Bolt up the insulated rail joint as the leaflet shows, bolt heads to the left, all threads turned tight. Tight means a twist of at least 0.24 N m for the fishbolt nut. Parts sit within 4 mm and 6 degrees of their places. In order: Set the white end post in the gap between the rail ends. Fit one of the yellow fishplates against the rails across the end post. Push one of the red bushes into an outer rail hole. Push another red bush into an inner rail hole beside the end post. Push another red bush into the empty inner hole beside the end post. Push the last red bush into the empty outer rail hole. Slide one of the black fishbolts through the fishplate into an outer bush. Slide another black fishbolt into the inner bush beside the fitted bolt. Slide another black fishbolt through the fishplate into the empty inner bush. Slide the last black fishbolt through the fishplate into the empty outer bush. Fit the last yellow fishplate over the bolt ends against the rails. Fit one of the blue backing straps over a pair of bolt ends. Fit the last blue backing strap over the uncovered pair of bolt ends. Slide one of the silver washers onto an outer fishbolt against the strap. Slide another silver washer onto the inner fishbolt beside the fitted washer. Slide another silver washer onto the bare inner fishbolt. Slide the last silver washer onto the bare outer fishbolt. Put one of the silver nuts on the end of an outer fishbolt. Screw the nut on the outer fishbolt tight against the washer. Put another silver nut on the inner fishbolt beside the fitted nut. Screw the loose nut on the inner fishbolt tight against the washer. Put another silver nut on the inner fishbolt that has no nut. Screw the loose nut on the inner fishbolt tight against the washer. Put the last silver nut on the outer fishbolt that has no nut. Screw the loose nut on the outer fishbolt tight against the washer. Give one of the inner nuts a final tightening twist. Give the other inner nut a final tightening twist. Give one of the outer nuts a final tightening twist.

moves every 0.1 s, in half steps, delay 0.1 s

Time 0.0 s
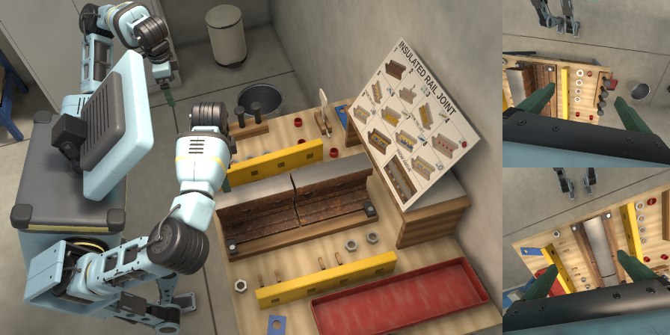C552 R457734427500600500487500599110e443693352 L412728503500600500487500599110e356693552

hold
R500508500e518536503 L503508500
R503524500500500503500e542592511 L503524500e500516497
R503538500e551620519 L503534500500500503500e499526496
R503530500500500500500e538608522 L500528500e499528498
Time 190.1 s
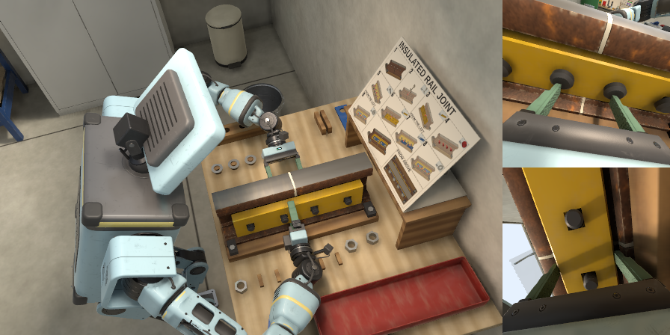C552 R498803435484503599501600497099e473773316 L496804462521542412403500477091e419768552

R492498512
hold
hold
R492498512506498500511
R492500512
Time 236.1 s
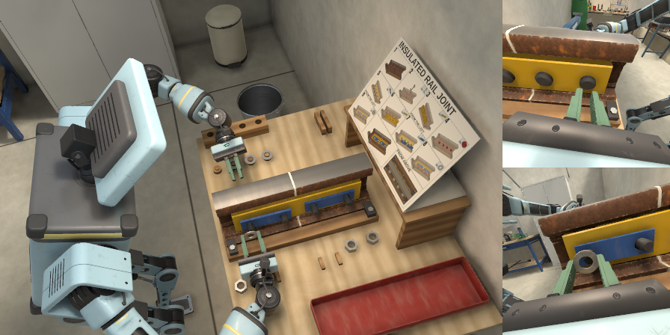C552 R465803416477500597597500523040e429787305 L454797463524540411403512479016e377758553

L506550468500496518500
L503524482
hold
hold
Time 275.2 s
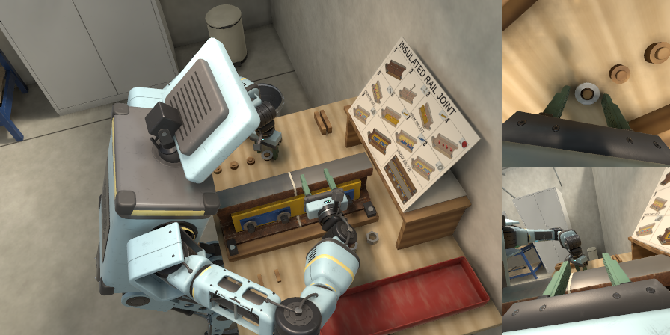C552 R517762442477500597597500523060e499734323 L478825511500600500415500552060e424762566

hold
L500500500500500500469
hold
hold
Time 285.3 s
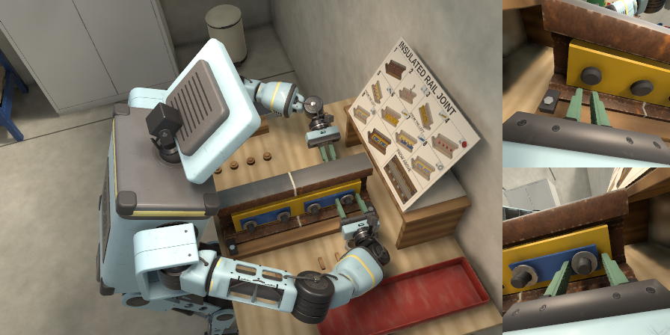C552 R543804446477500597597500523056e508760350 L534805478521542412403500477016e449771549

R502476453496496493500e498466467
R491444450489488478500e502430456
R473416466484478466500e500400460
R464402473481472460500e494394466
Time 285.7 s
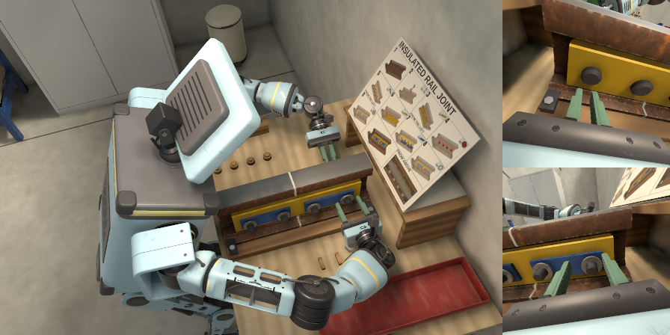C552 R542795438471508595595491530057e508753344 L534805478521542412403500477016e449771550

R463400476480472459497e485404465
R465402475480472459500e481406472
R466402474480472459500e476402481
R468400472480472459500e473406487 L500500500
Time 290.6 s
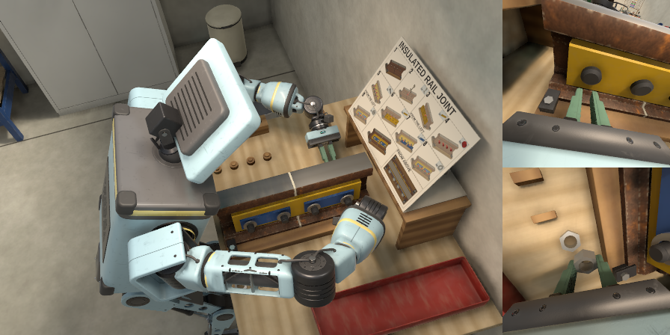C552 R551817419496597524482476595035e510734351 L534805478521542412403500477016e449771549

R451486498517532538500
R452486500517534541500
R453484501517534541500
R457484503517532538500
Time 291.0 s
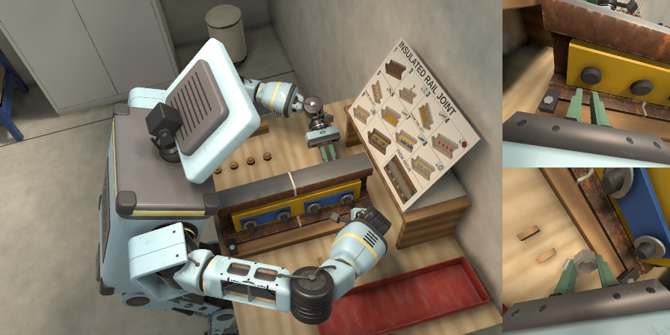C552 R540813420477589539515463592035e508738342 L534805478521542412403500477016e449771550

R466482503517532538500e487518464
R474482507517534538500e490516474
R484482509517534538500
R492480512517532541500
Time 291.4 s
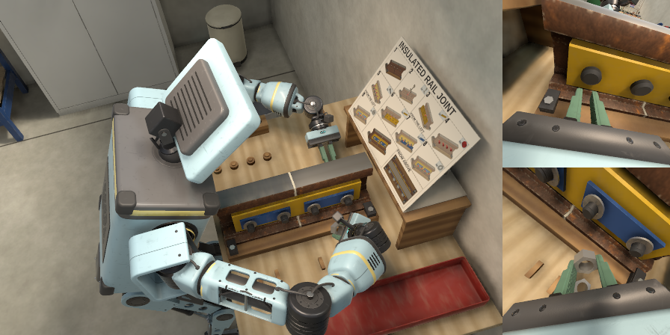C552 R533810421466574558548461579035e505742335 L534805478521542412403500477016e449771549

R502480511517534541500
R513478515517534538500
R523478517517534538500
R531476521517532538500
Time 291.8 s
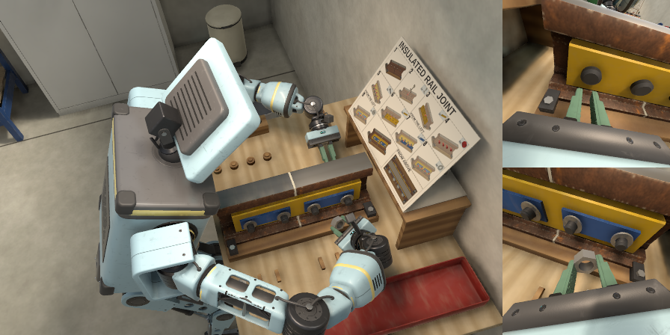C552 R535805424464552578579473555035e503750331 L534805478521542412403500477016e449771549

R535476522517532538500
R538476522517534538500
R540482524516534537500
R528504532512526529500e503526516
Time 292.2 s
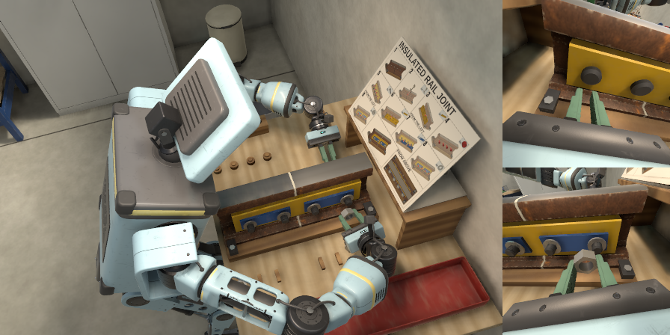C552 R542800429472534590594490534035e503755332 L534805478521542412403500477016e449771549

R513526536509516519500e505528524
R504522526
R501508507501502502500
hold
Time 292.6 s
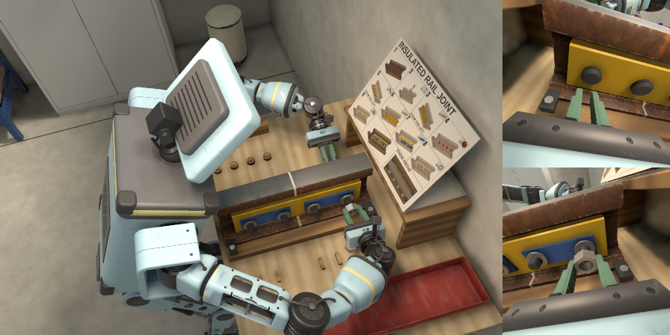C552 R545803435477526594597500524035e504760336 L534805478521542412403500477016e449771549

hold
R497502508 L501498486
R493506517 L502496475
R493506519 L503494473
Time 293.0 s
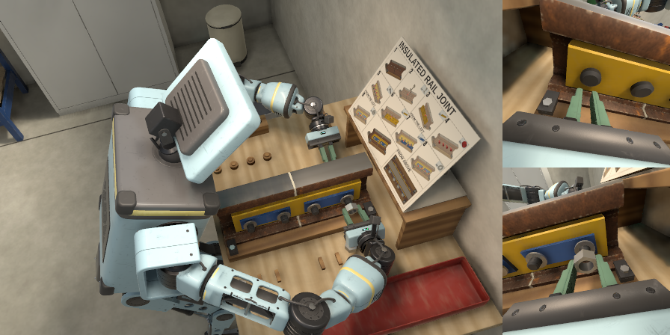C552 R545804436477526594597500523035e504760336 L534805476521542412403500477016e449771549

R496502517 L503498479
R496498511 L503500482
L502500485
L502500487
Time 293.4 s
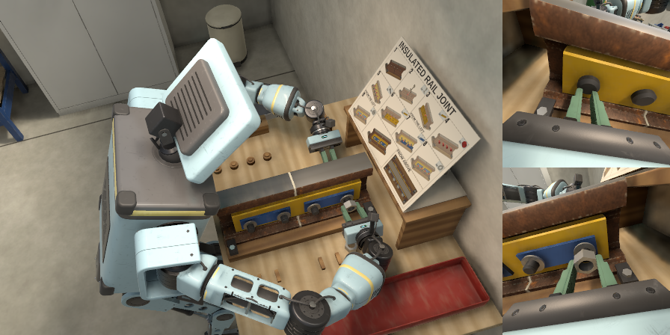C552 R544804438478526594597500523035e504761338 L535804472521543412403500477016e451771548

R497502503
hold
hold
R497502505 L501498489
R495502512
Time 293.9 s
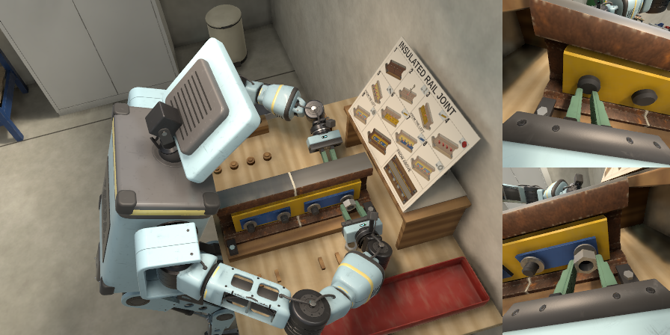C552 R544804439478526594597500523035e505761338 L535804472521543412403500477016e451771548

R494502511
R495504504500500500511
hold
hold
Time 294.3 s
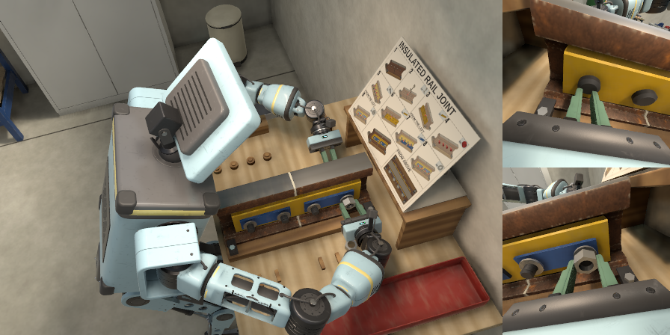C552 R543804441477526594597500524044e505761339 L535804472521543412403500477016e451771548

hold
R503498497501500502500
R502498499514500504500
R497500500528500508500
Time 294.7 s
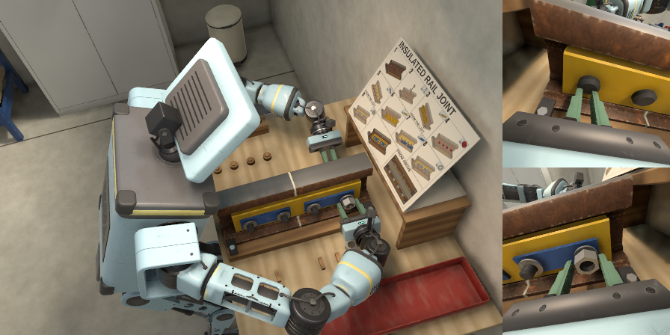C552 R543804441477526594597500523046e505762339 L535804472521543412403500477016e451771548

R499502498533500508500
R502498499532500506500
R499498498520500504500
hold
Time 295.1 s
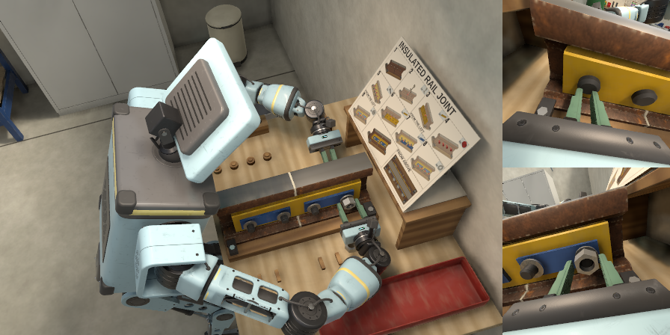C552 R543804441476503597597500524046e502772342 L535804472521543412403500477016e451771548

hold
R502502499501500502478
hold
R499502498500500500500
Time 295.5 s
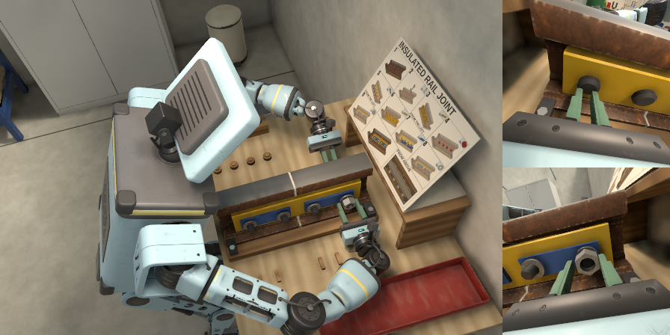C552 R543804441477500597597500523039e502774342 L535804472521543412403500477016e451771548

hold
R496502498498500507492
R496502498490500540500e507486499
R496502498481500575500
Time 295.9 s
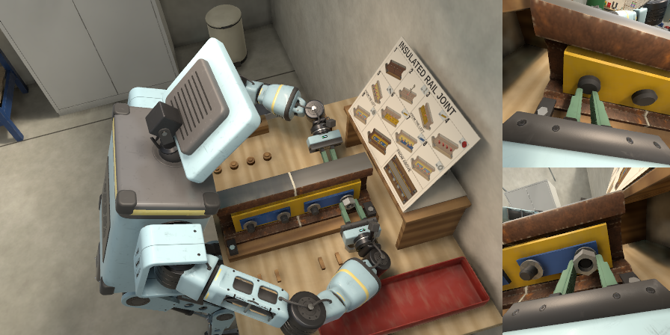C552 R543804441477500597597502523035e502774342 L535804472521543412403500477016e451771548

R496502498475498593500
R497502500476498598500
R499504498476500598500e509478508
R500504500475500596500
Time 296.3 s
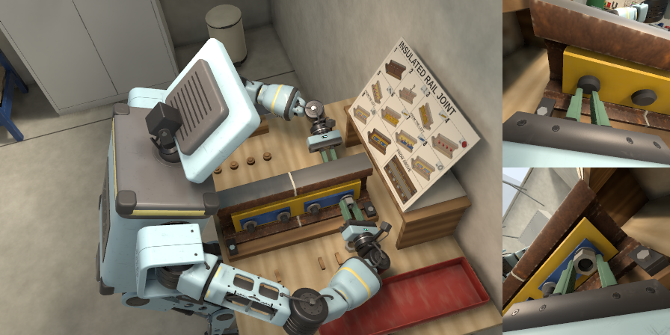C552 R543804441476500597576562518036e504770343 L535804472521543412403500477016e451771548

R500506500475500596500
R503506500477500592500
R503508500485500559500
hold
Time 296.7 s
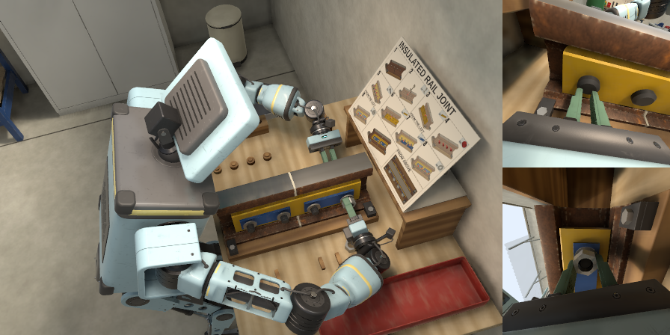C552 R542803441476500597516599504035e505765344 L534804472521543412403500477016e451771548

hold
hold
R502504499498500501514
R502498499500500494500
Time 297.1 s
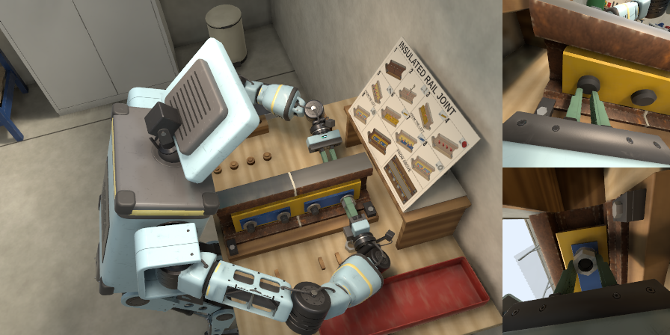C552 R542803441476500597508600502035e505765344 L534804472521543412403500477016e451771548

R500494500511502455500e499498493
R499498498521502415500
R499504496525500395500
R500504497527500391500
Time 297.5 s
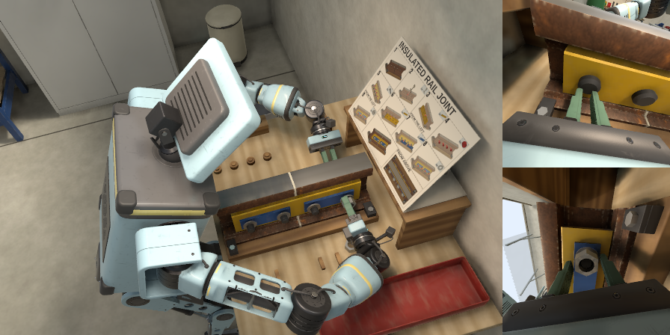C552 R542803441477500597538592509049e505766343 L535804472521543412403500477016e451771548

R502506499527502391500e492524497
R504504499526502393500
R504504499526500393500
R504504499526500393500
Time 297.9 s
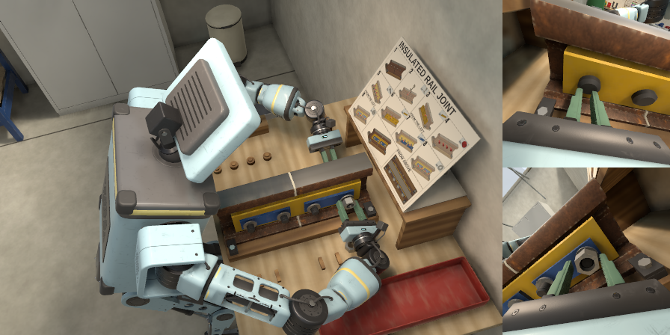C552 R542804441477500597592532522049e503771342 L535804472521543412403500477016e451771548

R503504500527500391500e491522502
R504502499525500398480
R504500499517500437500
R499500498504500486500
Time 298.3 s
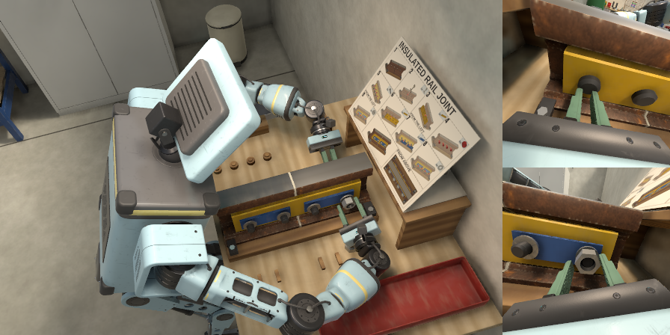C552 R544804442477500597585452520042e501776342 L535804472521543412403500477016e451771548

R493502498489500542500
R490502498480500587500e507480496
R490500498476500606492e510474496
R490498498474498610500e509474498
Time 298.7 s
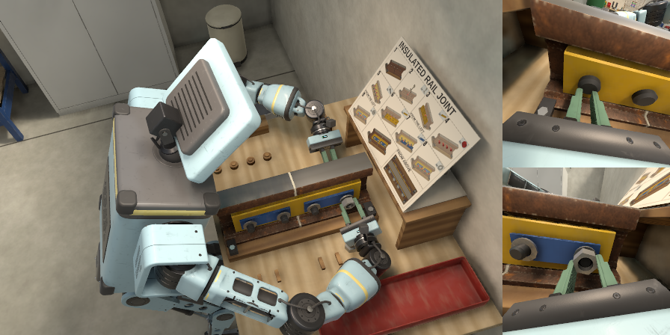C552 R544804441477501597594473522036e501775342 L535804472521543412403500477016e451771548

R493496498474500613500e510476499
R494494500474500613500
R496492498476500612500
R497492500476500609500
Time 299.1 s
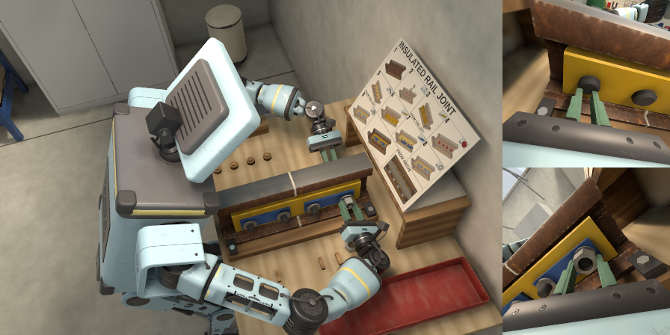C552 R543804441476501597582554519035e503769342 L535804472521543412403500477016e451771548

R500492500476500609500e512470508
R501492502476500600500
R503494500486500563500
R503496500496502522500
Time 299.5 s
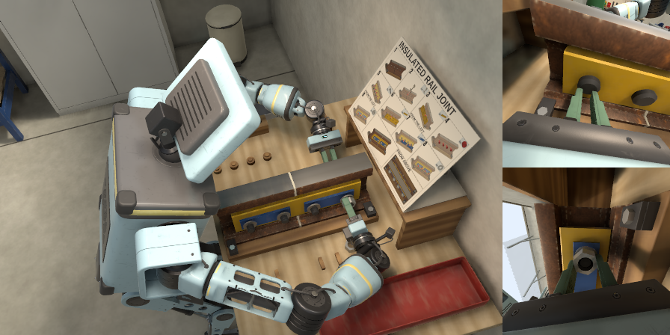C552 R542803441476501597517598504035e506764344 L535804472521543412403500477016e451771548

hold
hold
R502500499500500500500
hold
hold
hold
R502500499500500500500
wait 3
R502500499500500500514
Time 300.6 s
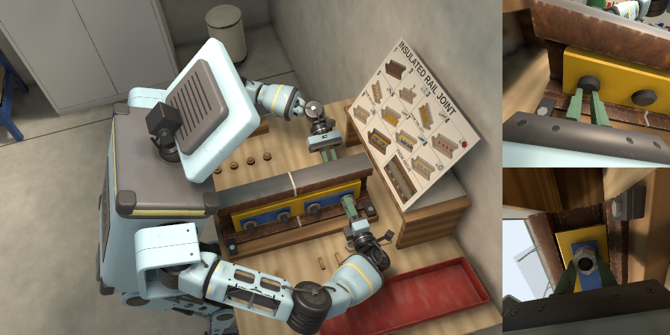C552 R542803441476501597507600501035e506763344 L535804472521543412403500477016e451771548

hold
R501498502503502492500
R500502500513502454500
R497504497521500415500
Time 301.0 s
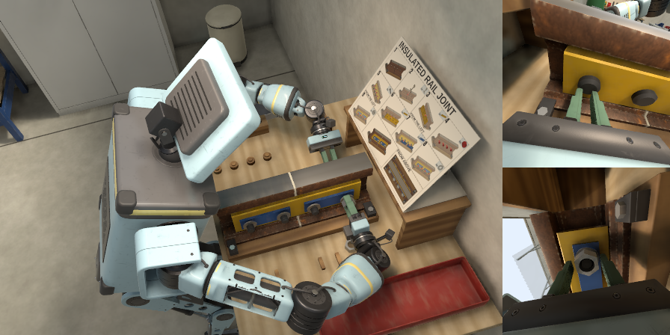C552 R542802442477500597514599503049e506764344 L535804472521543412403500477016e451771548

R500506497524500397500e492522494
R502504499526502393500
R502504499527500391500
R502504499527500391500e492524499
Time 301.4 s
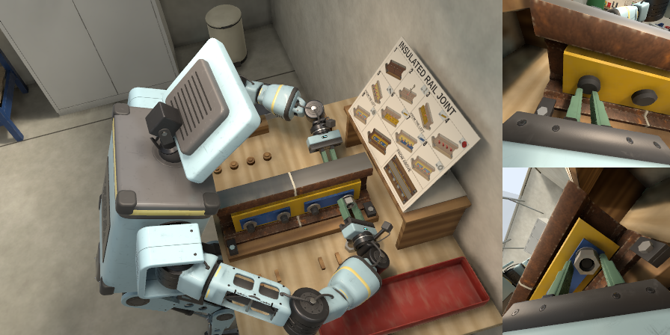C552 R542804442477501597578559518049e504769342 L535804472521543412403500477016e451771548

R503504500527500394500
R504504499527500394500
R504502499526500393500e491522502
R504500499525502398480
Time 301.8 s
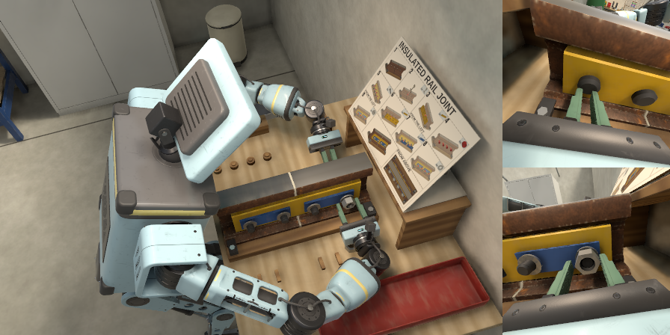C552 R543804442476500597595480523049e502774342 L535804472521543412403500477016e451771548

R503500500516502436500
R502502499505500485500
R493504498492498542500
R492502497479498588500e510476496
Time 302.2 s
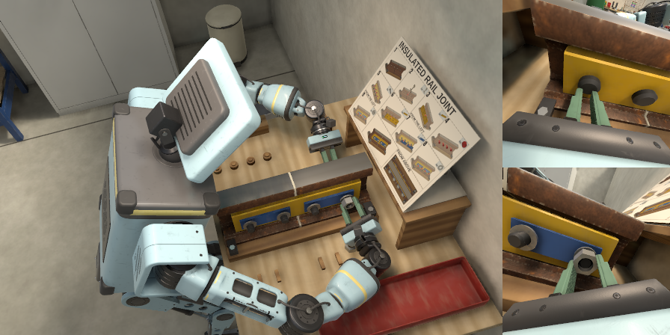C552 R544804442477500597587455520036e501777343 L535804472521543412403500477016e451771548

R492502497474498607492e513470497
R492500497474498610500e509474498
R493498498473498612500e507474499
R493496498473498612500
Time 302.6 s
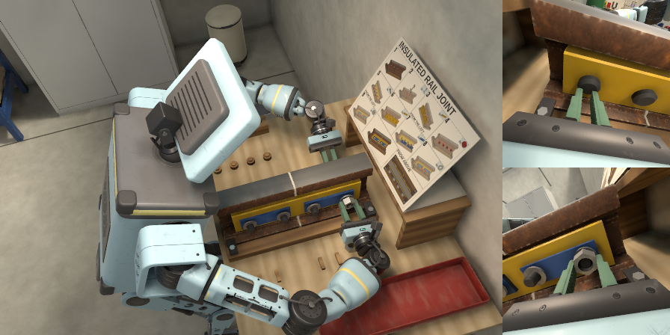C552 R543804442477500597594525522036e502772342 L535804472521543412403500477016e451771548

R494494500474500610500
R496494498474500610500e511472504
R499494498474500610500
R500494500476500603507
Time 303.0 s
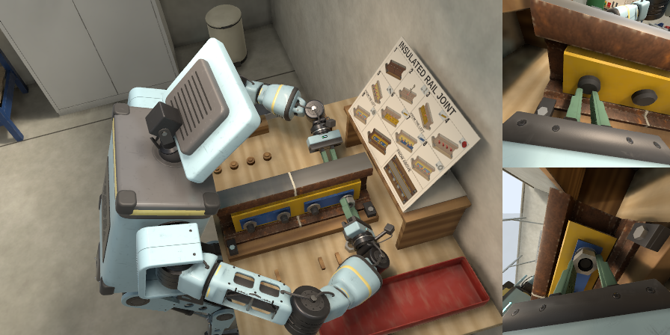C552 R542803442477501597545589510035e504767343 L535804472521543412403500477016e451771548

R500494500486500566500
R502496499498500515513
R500500500511500458500e499504498
R499506498521502415500
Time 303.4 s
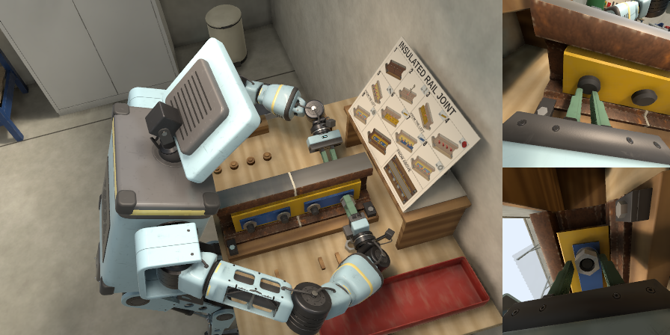C552 R542802442476500597514599503049e505764344 L535804472521543412403500477016e451771548

R500506497525502395500
R502504496526500393500e490524495
R502504499526500393500
R503504500527500391500
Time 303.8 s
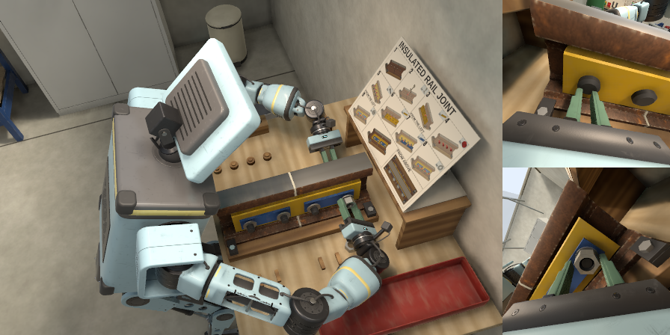C552 R542803442477501597578560518049e504769342 L535804472521543412403500477016e451771548

R504506499527500391500e491524502
R504504499526500393500
R504502499527500394500
R504502499525500401481e491522502
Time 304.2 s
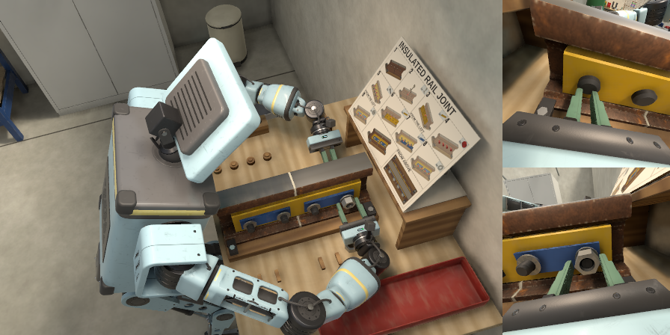C552 R543804442477501597595480523049e502774342 L535804472521543412403500477016e451771548

R503500500516500436500
R502500499504500483500
R493502498492500542500
R492502497480500587500
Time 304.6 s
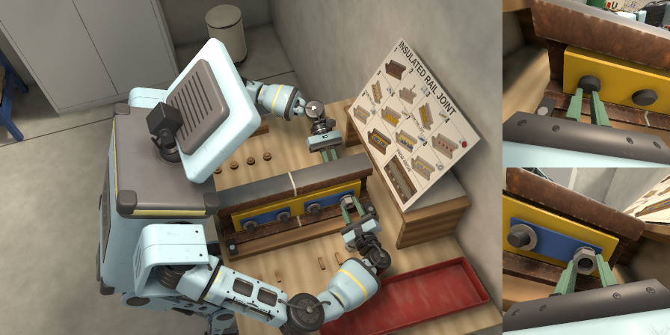C552 R544804442477500597583448520036e501777343 L535804472521543412403500477016e451771548

R490500498474498607492e509476498
R492498497473498612500e511470498
R492496497474498610500e510470499
R493494498476500612500e510472499
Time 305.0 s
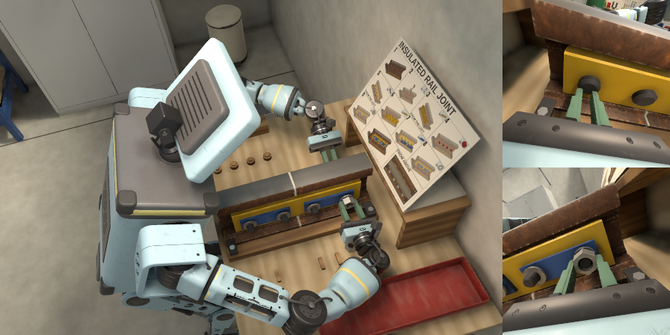C552 R543804442477501597594525522036e502772342 L535804472521543412403500477016e451771548

R496494498474500613500
R497492500474500613500
R500492500474500610500
R502492499476500600500e509474508
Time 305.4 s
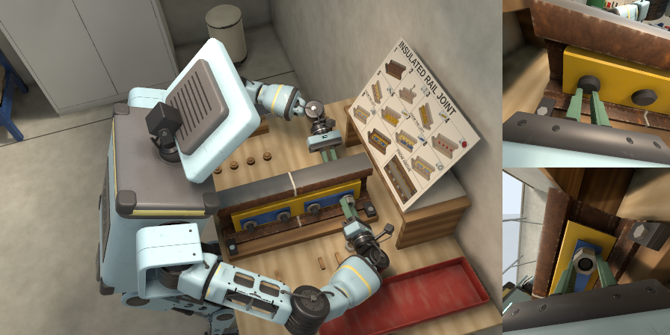C552 R542803442476501597534594508036e505766343 L535804472521543412403500477016e451771548

R502494499486500563500e508480506
R503496500496502522500
hold
hold
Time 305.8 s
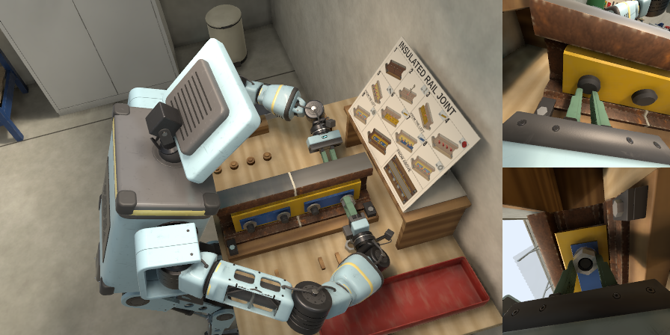C552 R542803442476501597507600501035e506763344 L535804472521543412403500477016e451771548

R502500499500500500500
hold
hold
hold
R502500499500500500500
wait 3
R502500499500500500514
hold
R500500500503502492500
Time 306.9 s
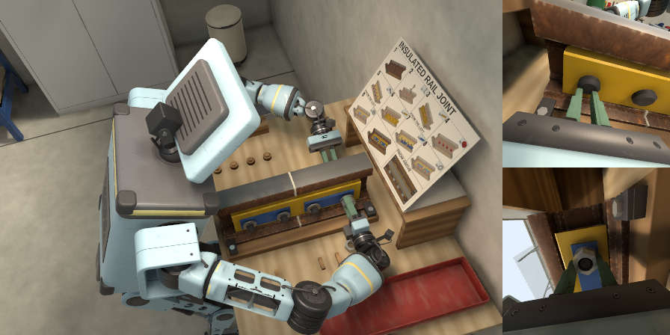C552 R542803442476501597506600501038e506763344 L535804472521543412403500477016e451771548

R499502498513502454500
R499504498521500415500
R500504497525500395500e492522494
R502504499526500393500
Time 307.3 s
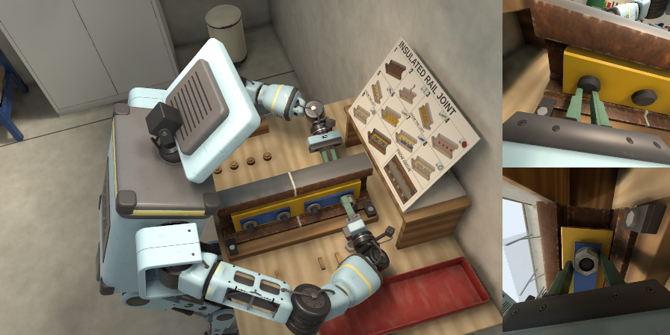C552 R542803442476500597539592509049e505766343 L535804472521543412403500477016e451771548

R502504499526500393500
R502506499527500391500e490526498
R503504497528502393500
R504502499528500393500
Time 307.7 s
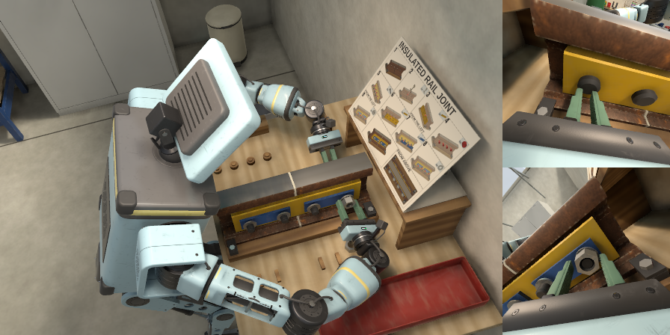C552 R542804442476501597592532522049e503771342 L535804472521543412403500477016e451771548

R504502499526500393500e491520505
R504502502524502400480
R503500500516502436500
R499502498505498485500
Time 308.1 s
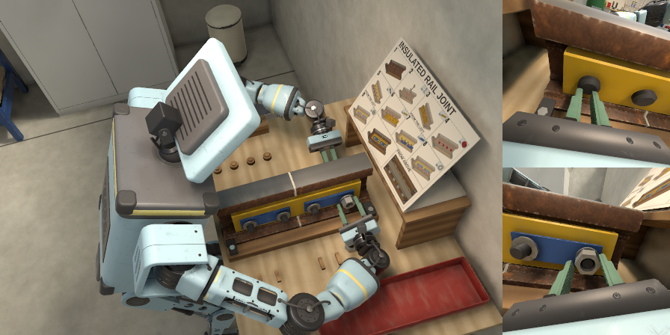C552 R543804442477500597586453520040e501776343 L535804472521543412403500477016e451771548

R493502498490498543500
R492502497479498588500e509478495
R490500498474498607492e512472495
R492498497474500610500e510470494
